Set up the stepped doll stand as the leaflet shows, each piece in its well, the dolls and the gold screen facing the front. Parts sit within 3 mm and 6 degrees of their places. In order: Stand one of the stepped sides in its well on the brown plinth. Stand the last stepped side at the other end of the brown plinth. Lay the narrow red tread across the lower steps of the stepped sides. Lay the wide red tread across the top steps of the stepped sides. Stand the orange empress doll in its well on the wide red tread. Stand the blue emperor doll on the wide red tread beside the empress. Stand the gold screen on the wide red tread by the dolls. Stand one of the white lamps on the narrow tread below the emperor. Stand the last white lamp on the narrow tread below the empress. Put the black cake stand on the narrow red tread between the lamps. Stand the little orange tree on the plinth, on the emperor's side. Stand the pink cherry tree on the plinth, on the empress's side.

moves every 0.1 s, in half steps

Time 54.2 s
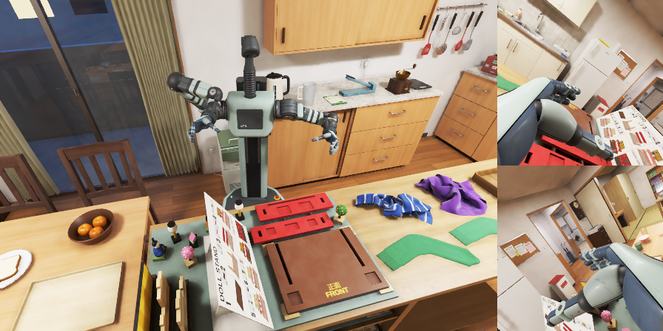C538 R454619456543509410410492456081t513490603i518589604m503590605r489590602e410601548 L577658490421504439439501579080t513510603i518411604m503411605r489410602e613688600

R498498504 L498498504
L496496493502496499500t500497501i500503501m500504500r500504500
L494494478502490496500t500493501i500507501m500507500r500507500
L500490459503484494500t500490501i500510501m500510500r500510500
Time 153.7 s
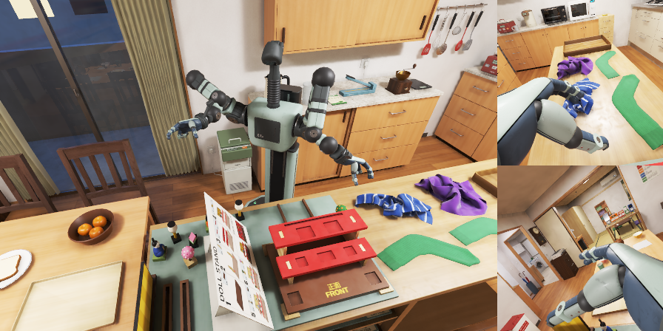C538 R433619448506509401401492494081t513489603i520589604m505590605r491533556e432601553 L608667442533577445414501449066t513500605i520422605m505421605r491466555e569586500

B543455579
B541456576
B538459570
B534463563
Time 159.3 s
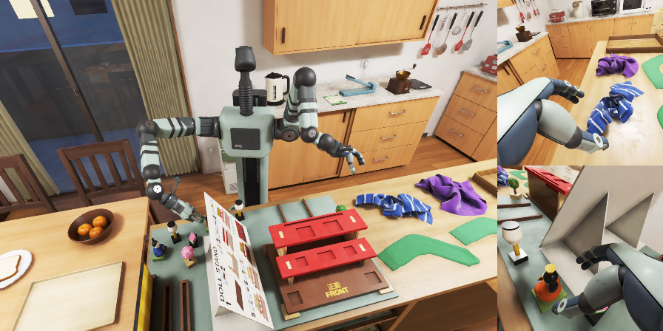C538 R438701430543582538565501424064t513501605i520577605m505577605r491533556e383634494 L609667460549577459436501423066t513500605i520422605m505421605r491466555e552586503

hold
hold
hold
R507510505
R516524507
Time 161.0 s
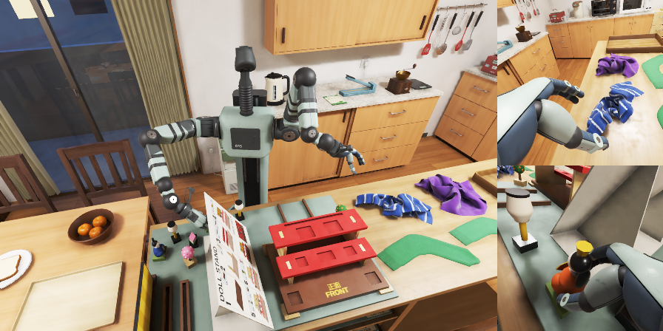C538 R448721435543582537566500425040t513511605i520562605m505565606r491533556e385642489 L609667460549577459436501423066t513500605i520422605m505421605r491466555e552586503

Rt500503499i500501500m500498499r500500499
Rt500511498i499498499m500496498r500500498
Rt501518497i499495499m500493498r500500497
Rt501517497i499493498m500492498
Rt501518497i499491498m500490498r500500498
Rr500500498
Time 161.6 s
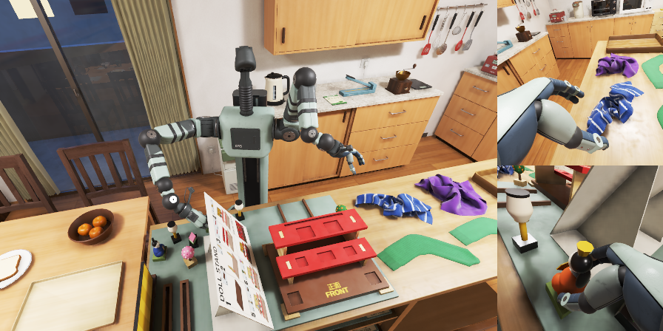C538 R448721435543582537566500425038t513512604i520561605m506564605r491534552e385642489 L609667460549577459436501423066t513500605i520422605m505421605r491466555e552586503

Rr500500498
R501496502r500500498
R501488502
R501480502r500501498
R499474503
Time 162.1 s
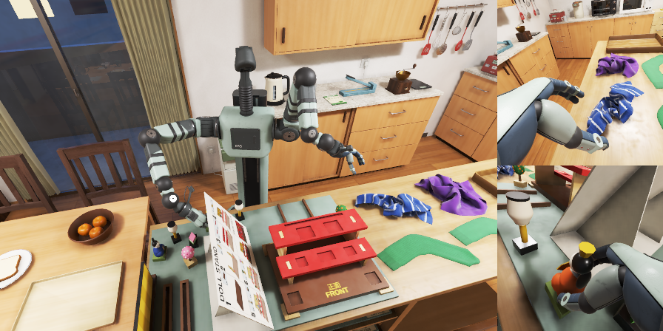C538 R448719435543582537566500425038t513512604i519561605m506564605r491534550e385641489 L609667460549577459436501423066t513500605i520422605m505421605r491466555e552586503

R499476503
R502484503r500501498
hold
hold
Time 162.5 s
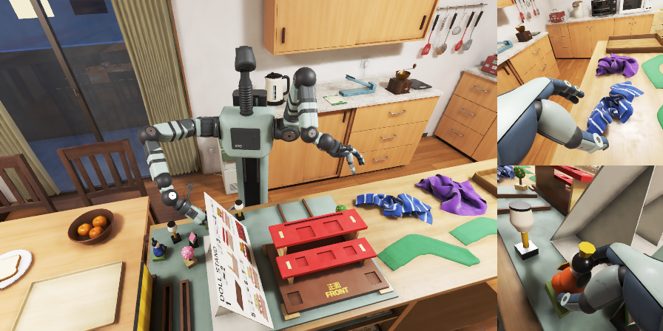C538 R448716435543582537566500425038t513512604i519561605m506564605r491535548e385639490 L609667460549577459436501423066t513500605i520422605m505421605r491466555e552586503

hold
R496484500500506500500
R490468499499514498500
R485452497499526498500
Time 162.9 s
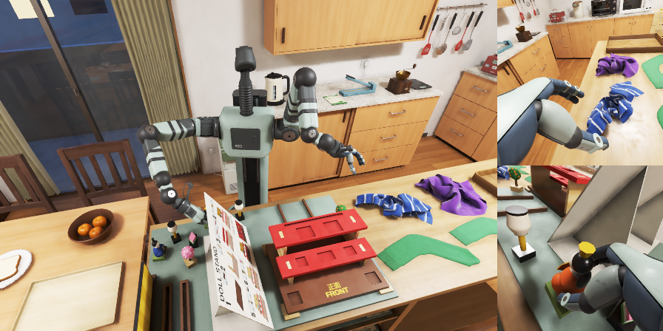C538 R447713434545582535563499422038t513512604i519561605m506564605r491535547e383638492 L609667460549577459436501423066t513500605i520422605m505421605r491466555e552586503

R481440495500532500500
R476432491500536500500e472482548
R473434490500540500500
R473438493500540500500
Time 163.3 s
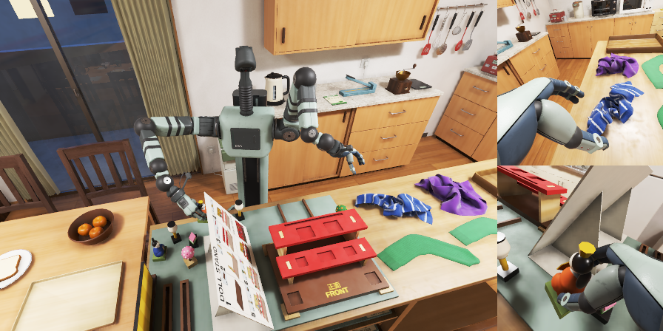C538 R443700432553582523540499408038t513512604i519561605m506564605r491535547e377634503 L609667460549577459436501423066t513500605i520422605m505421605r491466555e552586503

R474440492500540500500
R476442491500540500500
R476442491500540500500
R477444492500538500500
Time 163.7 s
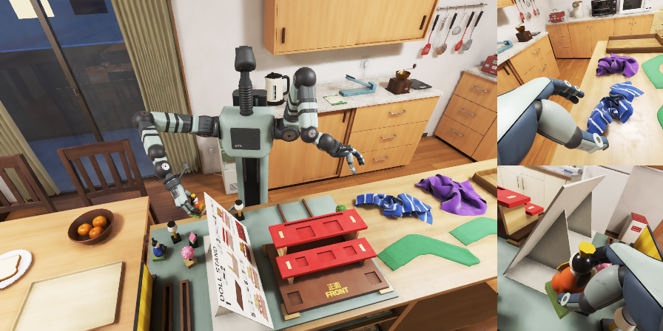C538 R438688429557582507512499401038t513512604i519561605m506564605r491535547e374630511 L608667460549577459436501423066t513500605i520422605m505421605r491466555e552586503

R477444492500540500500
R477444492500540500500
R476444491500540500500
R477446492500540500500
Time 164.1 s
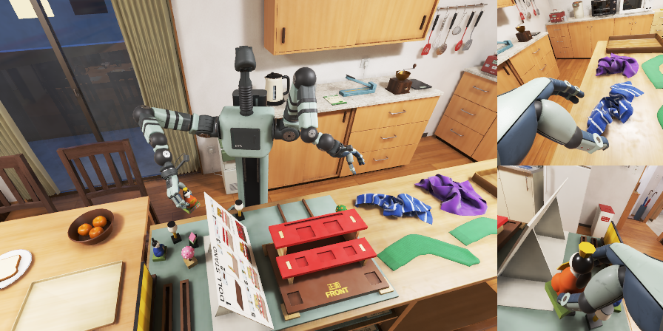C538 R432677426557582490484500401038t513512604i519561605m506564605r491535547e375626516 L608667460549577459436501423066t513500605i520422605m505421605r491466555e552586503

R479444491500540500500
R479444491500538500500
R479444491500540500500
R476442491500540500500
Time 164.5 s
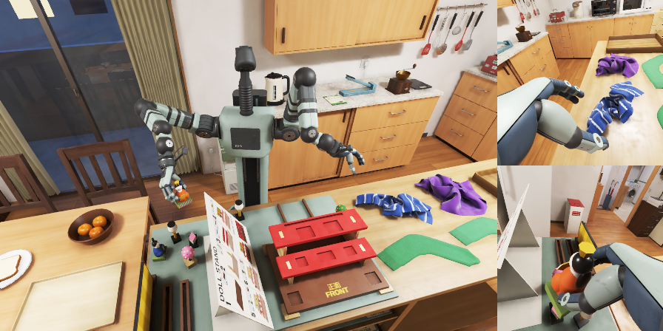C538 R427666423552582475456500410038t513512604i519561605m506564605r491535547e378618517 L608667460549577459436501423066t513500605i520422605m505421605r491466555e552586503

R476440491500540500500
R475440489500540500500e534460490
R475440489500540500500
R475438489499538498500
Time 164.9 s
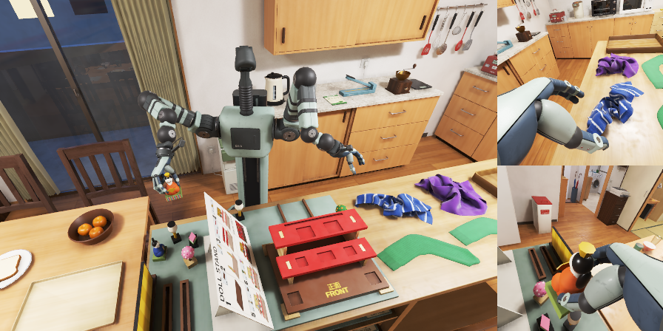C538 R422655421544582463435500424038t513512604i519561605m506564605r491535547e386609516 L609667460549577459436501423066t513500605i520422605m505421605r491466555e552586503

R478440490498534501500
R482452492498528501500
R487466494500518500500
R492482498500508500500
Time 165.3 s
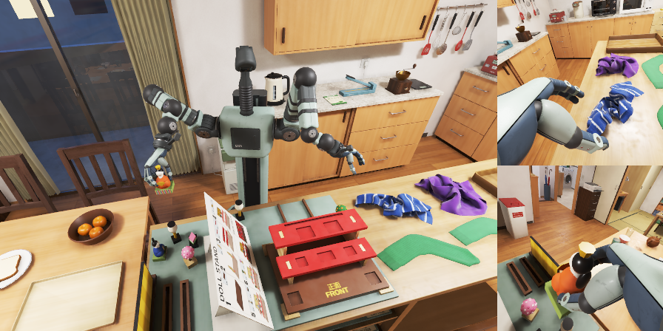C538 R417643418534581453419500442038t513512604i519561605m506564605r491535547e393602515 L609667460549577459436501423066t513500605i520422605m505421605r491466555e552586503

hold
R499498503500502500500
hold
hold
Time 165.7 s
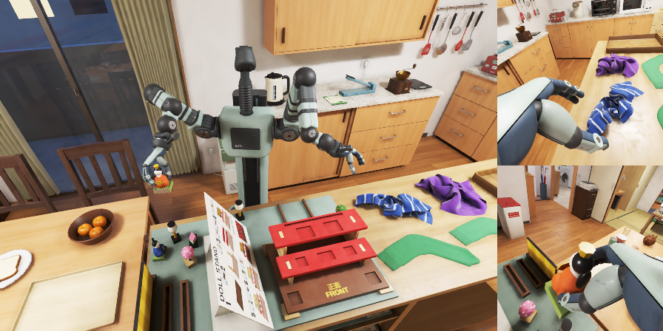C538 R416643417533582452418500443038t513512604i519561605m506564605r491535547e394602514 L608667460549577459436501423066t513500605i520422605m505421605r491466555e552586503

hold
hold
R499500503
hold
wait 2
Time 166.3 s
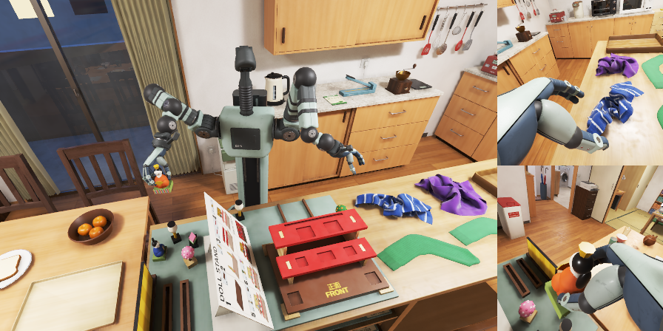C538 R416643417533582452418500443038t513512604i519561605m506564605r491535547e394602514 L609667460549577459436501423066t513500605i520422605m505421605r491466555e552586503

B500503504
B498510516
B496521534
B494531551
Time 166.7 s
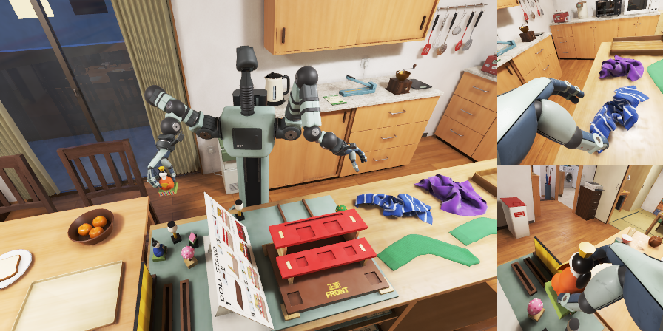C538 R425643414536581454420501439038t513512604i519561605m506564605r491535547e400602510 L615666465552577462439501420066t513500605i520422605m505421605r491466555e558586506

B493538562
B491541567
B491541567
B492537562
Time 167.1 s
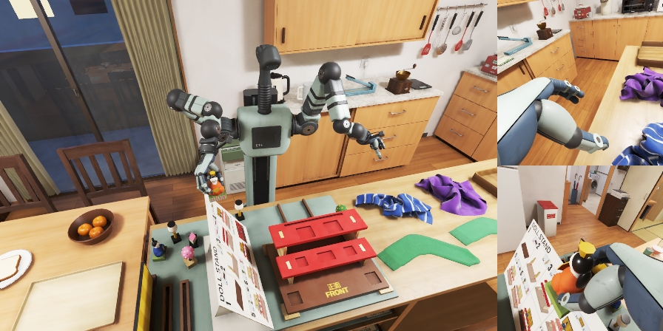C538 R471643406543582462433500425038t513512604i519561605m506564605r491535547e425602496 L648667492557577472455501411066t513500605i520422605m505421605r491466555e582586521

B494530551
B496521535
B498511517
B501506511
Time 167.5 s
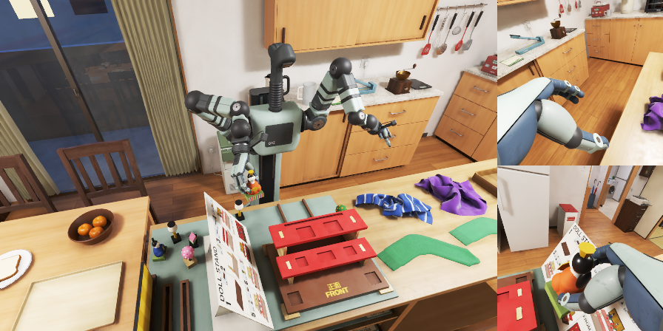C538 R497642406547582466442499419038t513512604i519561605m506564605r491535547e442602489 L663667511560577478465500406066t513500605i520422605m505421605r491466555e594586532

B503512520
Ri500492499m499490498r500501500 B504523538
B505534554
B506541565
